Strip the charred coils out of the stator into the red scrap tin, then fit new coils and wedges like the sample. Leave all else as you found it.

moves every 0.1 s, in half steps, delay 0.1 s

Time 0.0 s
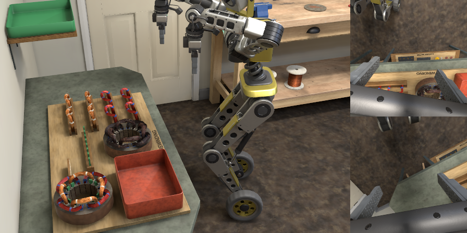C534 R482705725500600500497500400110e503668792 L516696631500600500497500400110e584655611

hold
R500494500 L500494500
R500480500e500482500 L500480500e500482500
R500464500e500464500 L500464500e500464500
R500452500e500454500 L500454500e500454500
R500452500e500454498 L500452500e500454502
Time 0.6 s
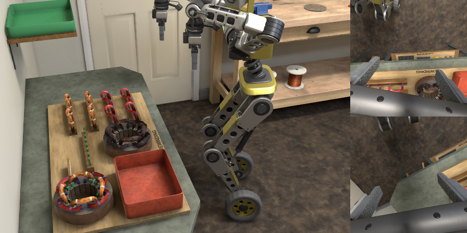C534 R482698725500600500497500400110e503662792 L516689631500600500497500400110e584648611

R500456500e500456500 L500454500e500456500
R500466500e500460502 L500466500e500460498
R500484500 L500484500e501478496
hold
hold
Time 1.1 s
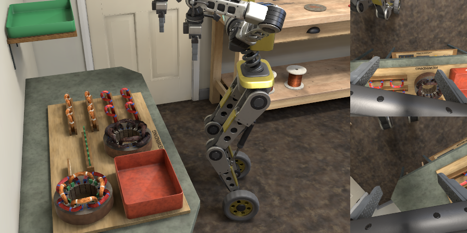C534 R482691725500600500498500400110e503654792 L516682631500600500497500400110e584641611

hold
hold
hold
B500500503
B500500510
B500500518
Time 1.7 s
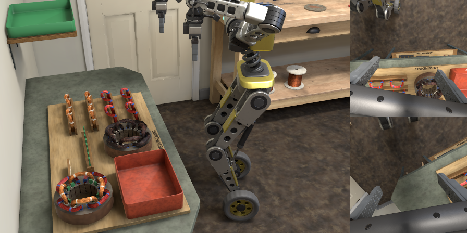C534 R482691725500600500498500400110e502654791 L516682630500600500498500400110e585641611

B500500525
B500500532
R500500498 B500500540
L502500498 B500500547
B500500553
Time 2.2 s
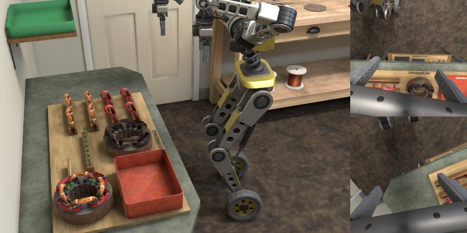C534 R483691711500600500512500401110e494654780 L530682622500600500512500401110e600641612

B500500558
B500500564
B500500569
B500500573
B500500576
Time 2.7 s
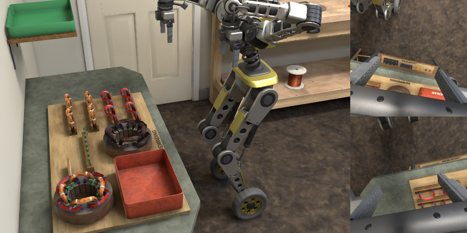C534 R490691687500600500535500406110e484654757 L557682612500600500535500406110e628641620

B500500579
L502500500 B500500582
B500500584
R502500498 B500500585
B500500584
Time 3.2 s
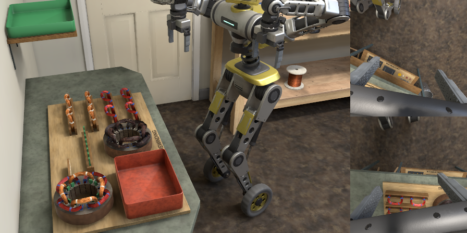C534 R505691663500600500560500420110e480654725 L590682610500600500560500420110e659641639

B500500584
B500500583
B500500581
B500500578
B500500575
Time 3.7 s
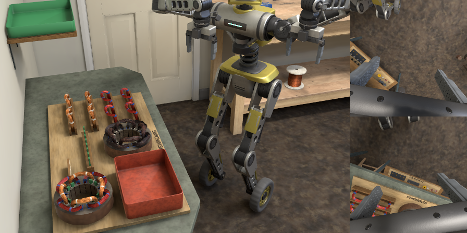C534 R528691642500600500581500442110e486654694 L625682618500600500581500442110e682641666

B500500572
B500500567
B500500562
R498500502 B500500556
L498500500 B500500550
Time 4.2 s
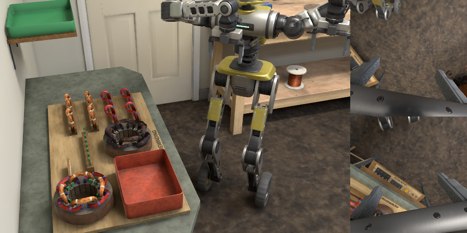C534 R553691631500600500594500466110e496654671 L653682633500600500594500466110e694641692

B500500544
B500500537
B500500530
R498500500 B500500522
L498500498 B500500515
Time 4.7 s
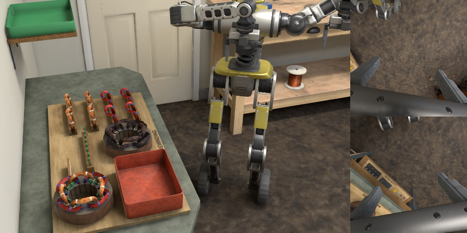C534 R565691628500600500598500478110e504654661 L664682643500600500598500478110e697641706

hold
B504500502
B513500500
R498500498 B525500499
B536500499
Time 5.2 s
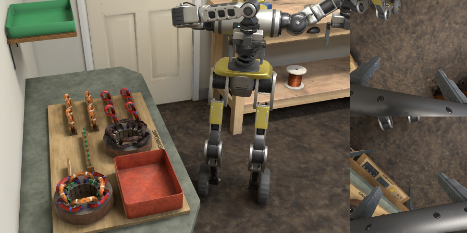C534 R566691625500600500598500480110e504654655 L665682641500600499598500480110e696641702

B546500499
B554500500
B560500499
B564500499
B566500499
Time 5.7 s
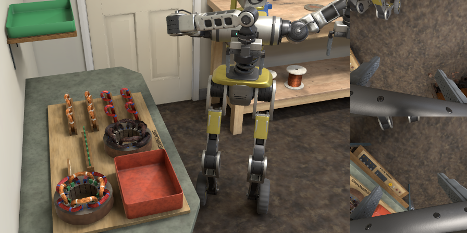C534 R560691597500600500598500479110e497654626 L659682613500600500598500479110e690641673

B566500499
B563500499
B558500499
B551500499
B543500499
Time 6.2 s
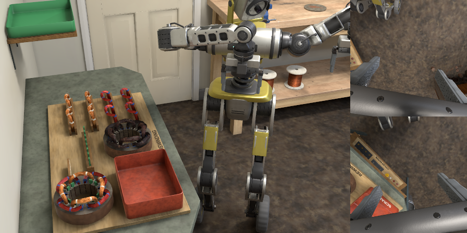C534 R552691562500600500598500479110e490654595 L651682577500600500598500479110e683641641

B533500500
B521500500
B509500500
B503500496
B503500489
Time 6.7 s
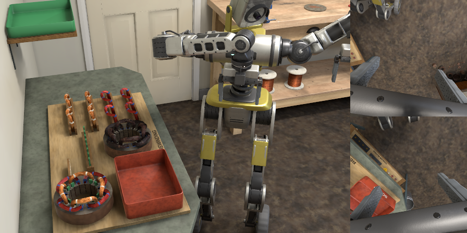C534 R550691552500600500598500479110e488654585 L649682567500600500598500479110e681641630

B506500480
B509500471
L498500498 B512499463
R498500500 B514499455
B516499447
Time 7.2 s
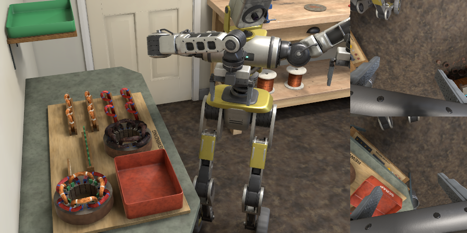C534 R539691550500600500595500469110e479654590 L639682556500600500595500469110e676641612

L498500500 B518499440
L498500500 B520499434
B522499429
R498500502 B523499425
B524498422
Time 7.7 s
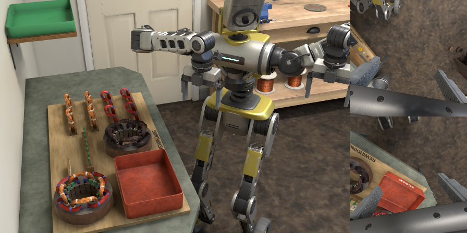C534 R512691550500600500585500447110e463654603 L610682531500600500585500447110e659641576

B524498419
B525498417
B525498417
B525498418
B524498420
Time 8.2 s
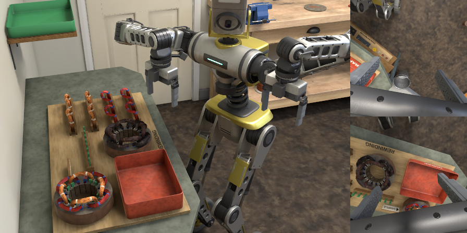C534 R479691559500600500565500424110e448654625 L567682511500600500565500424110e627641539

B523498423
B522499427
B521499431
B519499436
B517499443
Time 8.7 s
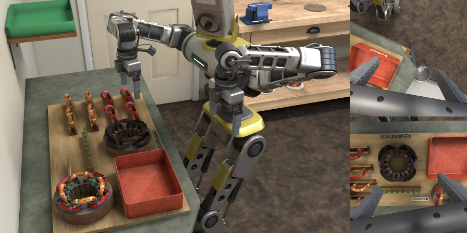C534 R452691575500600500542500409110e441654647 L524682505500600500542500409110e591640516

B515499450
R502500498 B513499458
B511500466
R500500498 B508500474
L502500498 B505500483
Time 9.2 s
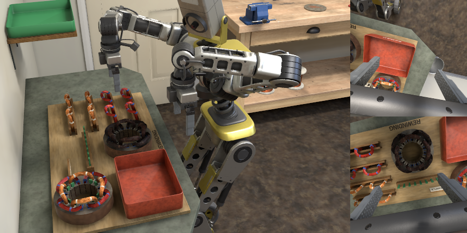C534 R439691589500600500526500403110e440654659 L497682508500600500526500403110e568641507

L504500499 B502500492
hold
R502500498
hold
hold
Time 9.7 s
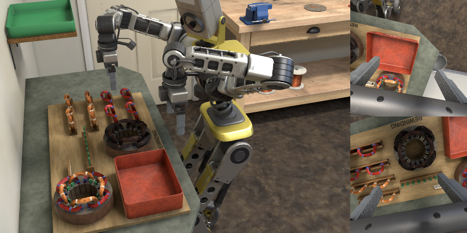C534 R438691590500600500524500403110e440654660 L496682508500600500524500403110e567641507

hold
L500502498
L501506496502498500500
L501512494505494503500e505520489
L502518490507490504500e508534481
L503526488511490505500e507544477
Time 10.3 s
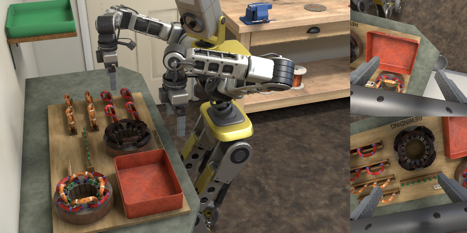C534 R438691590500600500524500403110e440654660 L496684507498600503527503404110e568645504

L501534488514488503500e504554472
L493540492516488503500e499562469
L486548497516488503500e491568467
L479552503516490502500e482578463
L471554512516494500500e465576464
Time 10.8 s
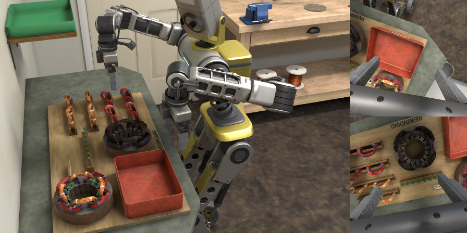C534 R438691590500600500524500403110e440654660 L494695505494599516537517409110e566662496

L461554520515496497500e454574465
L453550528511500496500e440572466
L445544537507504495500e426560471
L441538544501506494500e417548477
Re500500500 L440530548495508495500e411534484
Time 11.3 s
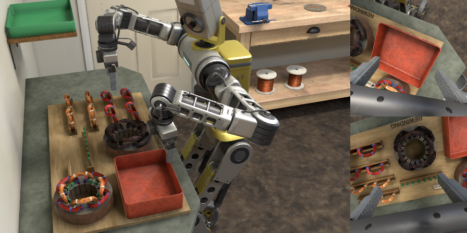C534 R438691590500600500524500403110e440654660 L481709513498597526538525411110e549679488

Re500500500 L442520551489510495500e408516490
L442512549485510495500e405502495
Re500498498 L447508546480510496500e409490502
L454502539478510497500e420482509
L462496533478508499500e430474513
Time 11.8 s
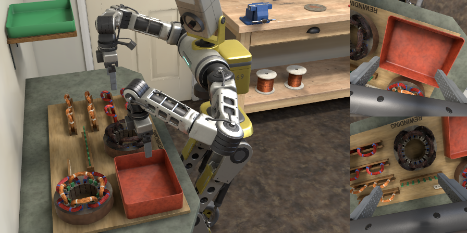C534 R438691590500600500524500403110e440654660 L466712526504599511530509405110e525680488

L467494528477506501500e442468514
L472492523477504501500e448470515
L478492516481504502500e458472515
L483494511485502503500e471480512
L489494506489502502500e482484508
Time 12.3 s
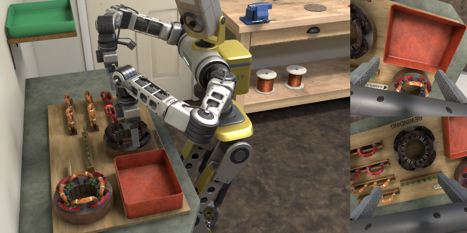C534 R438691590500600500524500403110e440654660 L459710531503600492526491404110e512672492

hold
L498498502498500502500
hold
L500500500500500500500
hold
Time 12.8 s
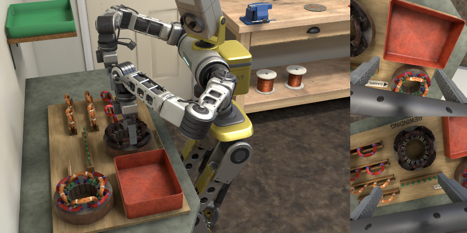C534 R438691590500600500524500403110e440654660 L458710532503599489526489404110e510671492

R499502506500504500460
R494510525500516500460e500492529
R487518550500530500460e500488555 L498502508500500500460
R479526575500544500462e499496580 L493508529500500500460
R475534593500556500500 L490516555500500500460
